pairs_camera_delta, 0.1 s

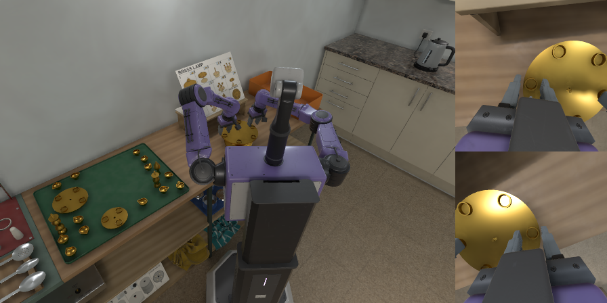R 150 -169 1580, -17 55 82, 88 -29 38, 42. L -20 -115 1514, -16 55 82, 88 -29 37, 42. Base. Camera 1832, 4 -74 -67

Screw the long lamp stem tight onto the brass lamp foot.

R: position x=+39 y=-10 z=-42 rotation rx=-1.6 ry=+0.9 rz=-0.4 | L: position x=-43 y=-18 z=-19 rotation rx=-0.7 ry=-6.8 rz=-6.7 grip=+9 | base forward=+0 left=+0 turn_left=+0.0
